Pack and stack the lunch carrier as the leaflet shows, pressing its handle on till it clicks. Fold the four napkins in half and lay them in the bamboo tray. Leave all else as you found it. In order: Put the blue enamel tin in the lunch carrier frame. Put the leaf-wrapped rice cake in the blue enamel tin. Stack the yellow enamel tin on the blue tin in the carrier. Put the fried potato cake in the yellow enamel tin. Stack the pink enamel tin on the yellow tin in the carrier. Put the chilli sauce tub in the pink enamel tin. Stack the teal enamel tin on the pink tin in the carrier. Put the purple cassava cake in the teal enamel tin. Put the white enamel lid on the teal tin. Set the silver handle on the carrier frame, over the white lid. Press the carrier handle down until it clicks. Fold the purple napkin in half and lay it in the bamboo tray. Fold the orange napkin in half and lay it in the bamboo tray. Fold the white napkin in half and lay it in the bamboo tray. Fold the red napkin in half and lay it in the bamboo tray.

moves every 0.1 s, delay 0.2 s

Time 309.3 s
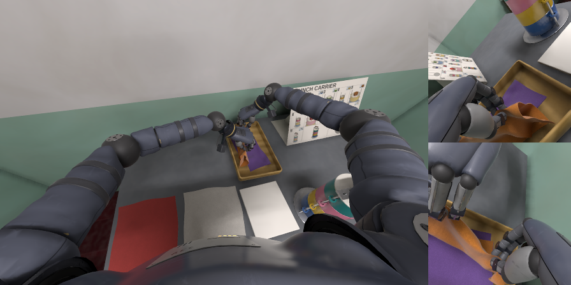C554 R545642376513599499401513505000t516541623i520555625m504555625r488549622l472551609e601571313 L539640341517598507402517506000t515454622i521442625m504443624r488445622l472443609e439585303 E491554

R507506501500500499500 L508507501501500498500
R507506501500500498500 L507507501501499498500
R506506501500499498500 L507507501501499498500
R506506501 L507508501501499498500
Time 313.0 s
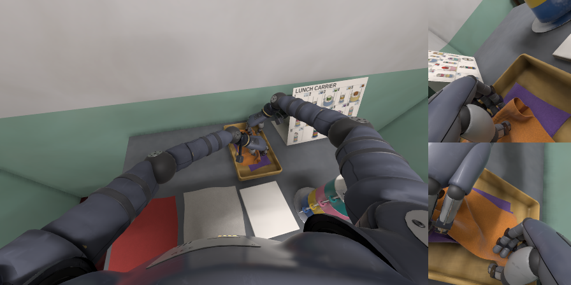C554 R561657379520598499402520502017t515531625i521562625m504563625r488563621l472565609e598578313 L560657344525596511403525502017t515469624i521437626m504437625r488437622l472435609e464595296 E491554

R502491500 L505493501e502491505
R501487500 L502489501
R499484500t500496500i500504500m500504500r500504500l500503500e506489499 L501485500t500504500i500497500m500496500r500496500l501496500
R496481499e506487500 L498480500
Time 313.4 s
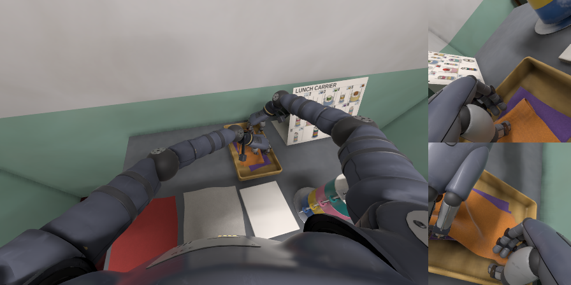C554 R562654379520598499402520502017t515531625i521562625m504563625r488563621l472565609e599576313 L562655345525596511403525501017t515469624i521437626m504437625r488437622l472435609e466593297 E491554

R492478498l500503500 L496478499i500497500r500496500
R488477498t500496499i500504500m500504500r500504500l500504500 L494476499t500504500i500496500m500496500r500496500l500496500
R485476498t500497500l500504500 L492476498i500496500
R483478497t500495500i500505500m500505500r500505500l500506500 L489476497t500506500i500494500m500495500r500495500l500495500
